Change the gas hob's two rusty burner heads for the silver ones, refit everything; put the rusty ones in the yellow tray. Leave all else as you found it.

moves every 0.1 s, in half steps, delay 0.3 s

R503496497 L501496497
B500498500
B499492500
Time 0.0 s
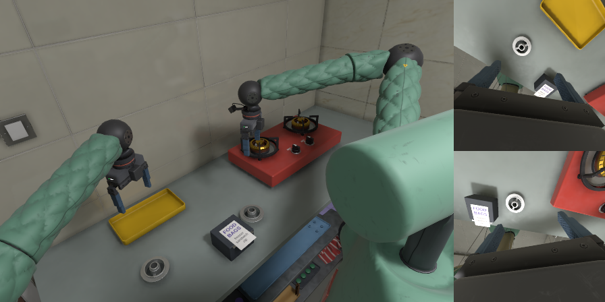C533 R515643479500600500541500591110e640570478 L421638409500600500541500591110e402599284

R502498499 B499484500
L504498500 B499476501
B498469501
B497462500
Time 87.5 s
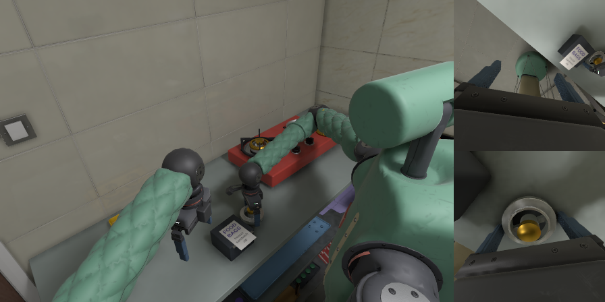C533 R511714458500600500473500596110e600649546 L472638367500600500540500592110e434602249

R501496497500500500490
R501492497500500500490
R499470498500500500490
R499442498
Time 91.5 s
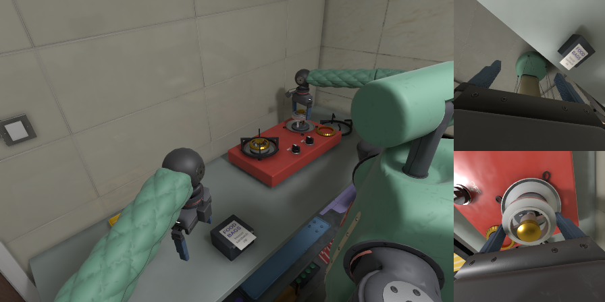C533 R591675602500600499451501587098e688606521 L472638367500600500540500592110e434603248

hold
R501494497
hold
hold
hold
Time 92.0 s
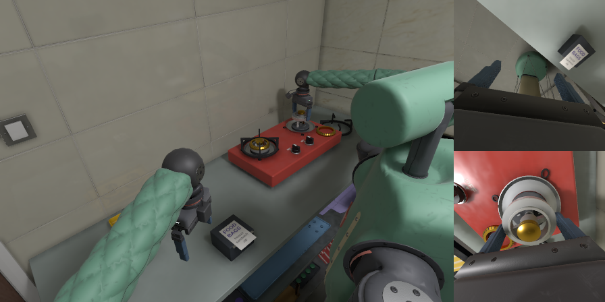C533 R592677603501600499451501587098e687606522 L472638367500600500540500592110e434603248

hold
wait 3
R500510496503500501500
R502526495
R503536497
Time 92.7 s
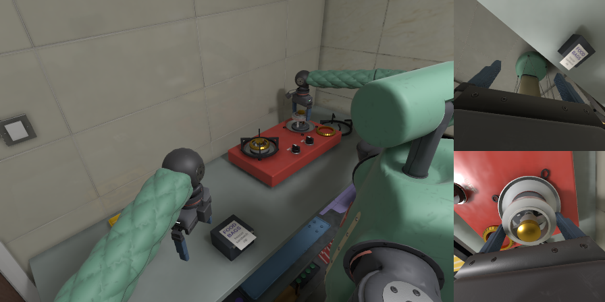C533 R591677603501600499451501587098e687606522 L472638367500600500540500592110e434603248

R501534497
R501528497
R501520497
R501516497
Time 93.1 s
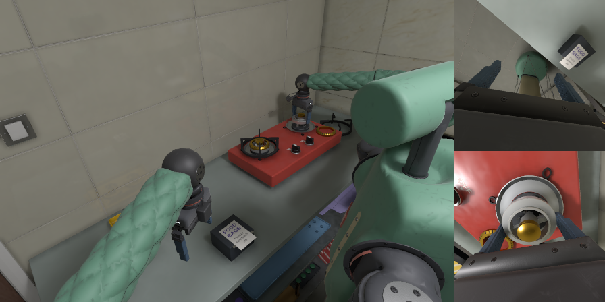C533 R592681603500600500451500587098e687606522 L472638367500600500540500592110e434603248

R501508497
R501502497
hold
hold
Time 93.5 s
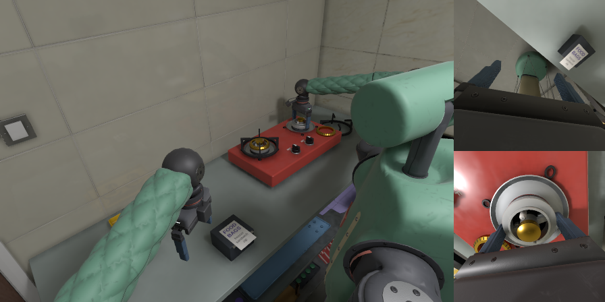C533 R591689603500600500451500587098e686606523 L472638367500600500540500592110e434603248

R501498497502500499512
hold
hold
hold
R501492497
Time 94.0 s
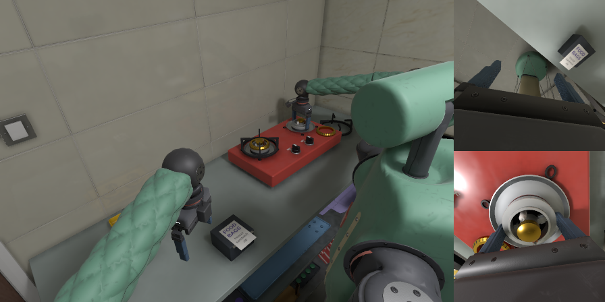C533 R592689603500600500451500587098e686606523 L472638367500600500540500592110e434603248

R501468497
R505442496e502504499
R515426488500504500500e512502491
R529426481500512500500
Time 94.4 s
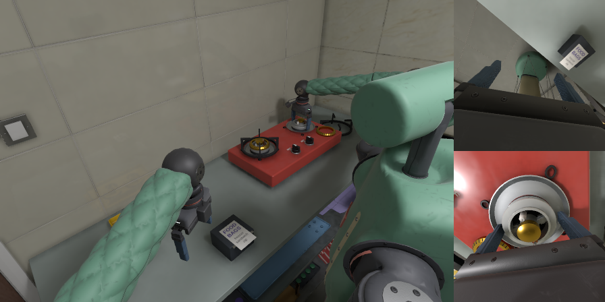C533 R591689603500600501451500587110e686606523 L472638367500600500540500592110e434603248

R541448474500522500500
R552474468500532500500
R561492462500538500500
R564500461500538500500e542488459
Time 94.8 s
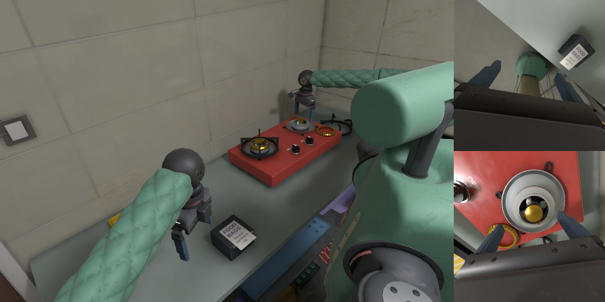C533 R596675601500600501456499590110e690605519 L472638367500600500540500592110e434603248

R564502461500538500500
R561506462498538501500
R552510468498538501500
R543514473500532500500
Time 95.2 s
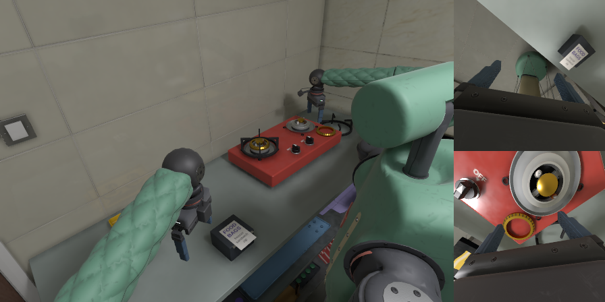C533 R609674593501600501483499598110e700601510 L472638367500600500540500592110e434603248

R537526478500520500500
R530536482
R519530489e502506499
R508518493e498510505
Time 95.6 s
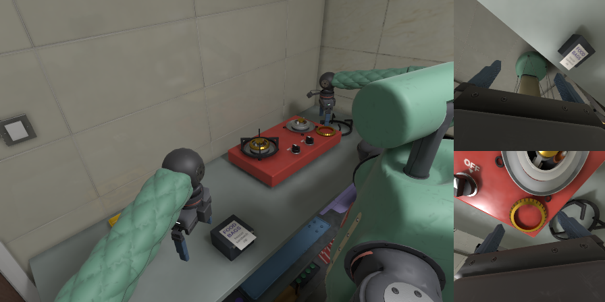C533 R619677587500600500508500600110e708598501 L472638367500600500540500592110e434603248

hold
R501498497
hold
R501496497
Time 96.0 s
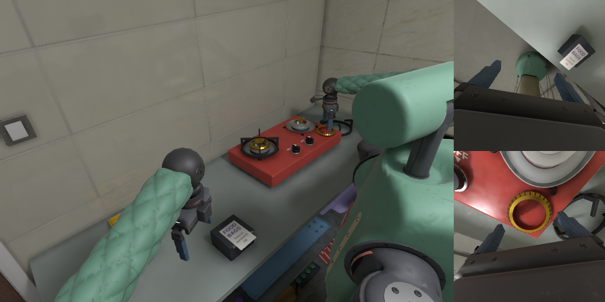C533 R622683585500600500509500600110e710598499 L472638367500600500540500592110e434603248

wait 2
R501520497
R501540497
R499542498
R499532498
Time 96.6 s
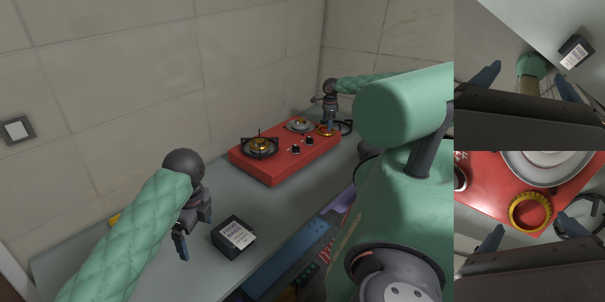C533 R623683585500600500509500600110e710598499 L472638367500600500540500592110e434603248

R501516497
hold
hold
R501496497500502500460
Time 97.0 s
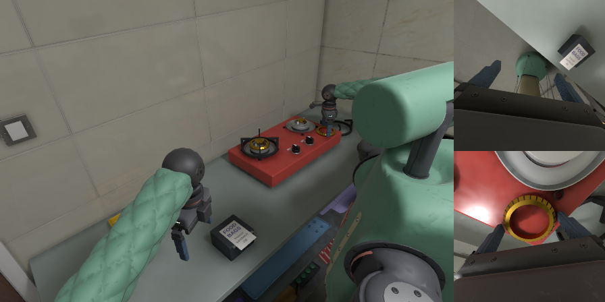C533 R622691585500600500509500600110e708599501 L472638367500600500540500592110e434603248

R501496497500502500460
R501496497500500500460
R501496497503500501460
R501492497503500501490
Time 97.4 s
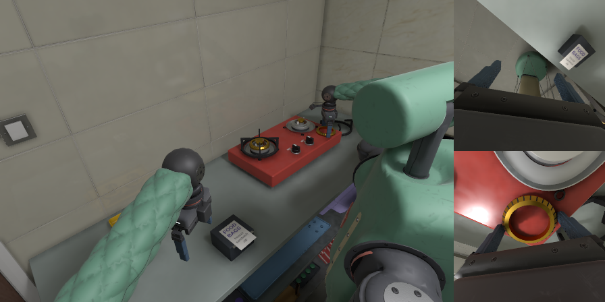C533 R622693585500600500509500600110e708599501 L472638367500600500540500592110e434603248

R501470497500500500490e502504499
R498442501500500500490e500500500
R487422505e497498503
R474414512e484500519
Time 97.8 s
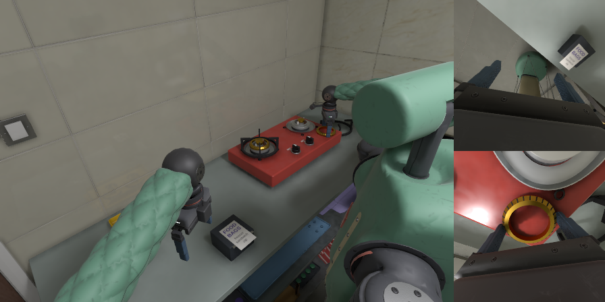C533 R622693585500600501510499599104e708599500 L472638367500600500540500592110e434603248

R450434527e463506544
R429460539e447518563
R417480546
R419486545
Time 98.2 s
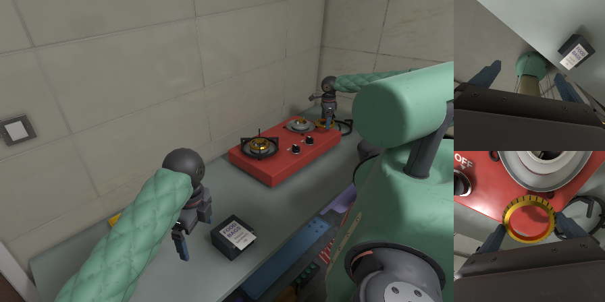C533 R619679587500600501510499599104e709598500 L472638367500600500540500592110e434603248

R431492539
R443496530
R455502523
R467510514
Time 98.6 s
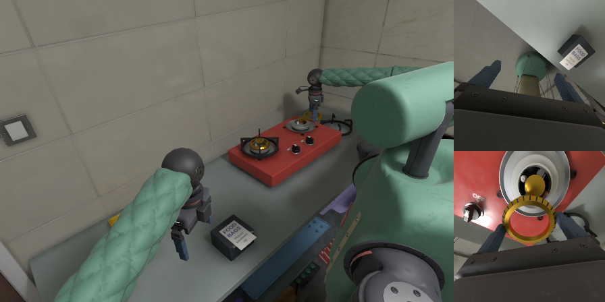C533 R603673597500600500510500599104e697602513 L472638367500600499540500592110e434603249

R482514509
R493510503
R499502498
hold
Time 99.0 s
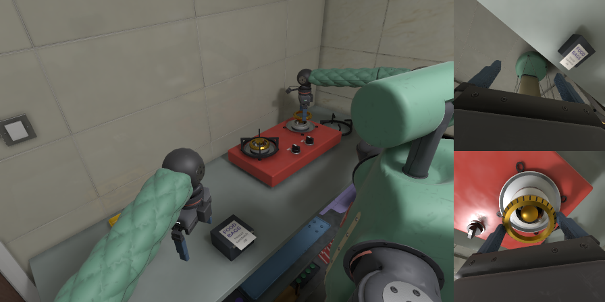C533 R593675603500600500510500599104e688604520 L472638367500600500540500592110e434603248

hold
hold
hold
R501512497
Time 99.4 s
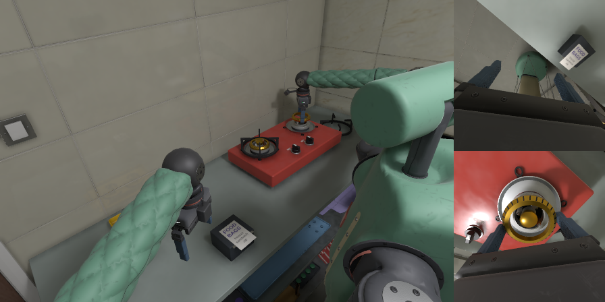C533 R591677603500600501510499599104e687605521 L472638367500600500540500592110e434603248

R501526497497498499500
R501528497e487514511
R501520497500500500500
R501512497
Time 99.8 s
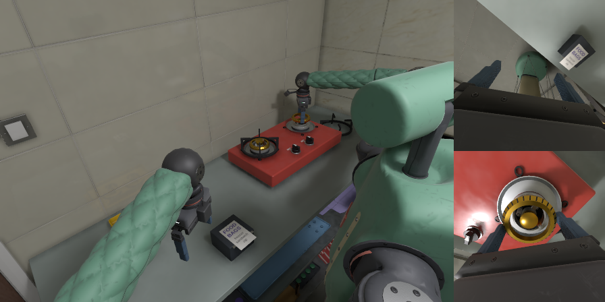C533 R592680603500600500510500600104e687605521 L472638367500600500540500592110e434603248

R503508497
hold
R501498497
hold
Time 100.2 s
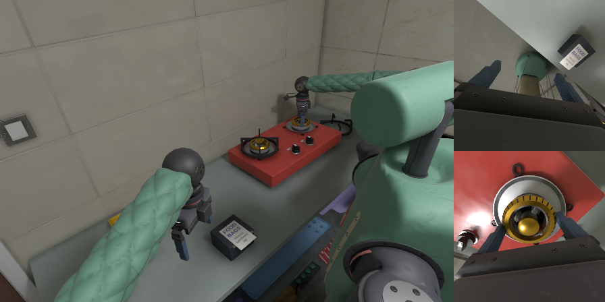C533 R591685603500600499510500600104e686606522 L472638367500600500540500592110e434603248

hold
R501500497500500500510
hold
hold
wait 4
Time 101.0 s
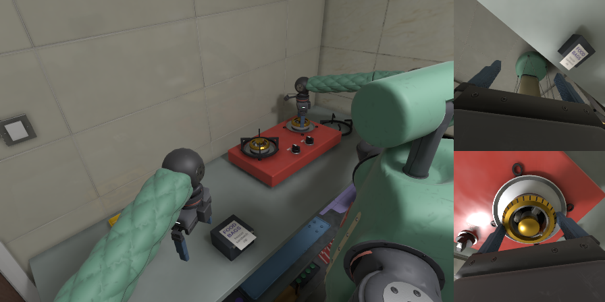C533 R592685603500600500510500600104e686606522 L472638367500600500540500592110e434603248

hold
R501478497
R501454497
R515440505500500500460
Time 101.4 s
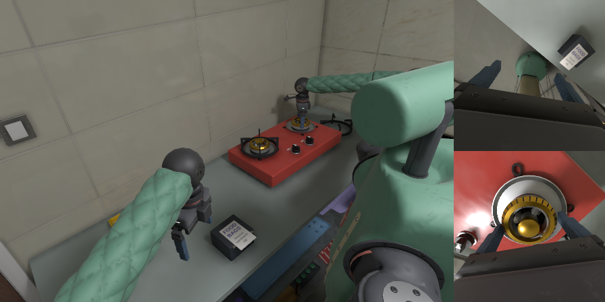C533 R591686603501600500510500600110e686606523 L472638367500600500540500592110e434603248

R537440518500500500460
R558456534500500500460
R575478547500500500475
R585498549e507506495
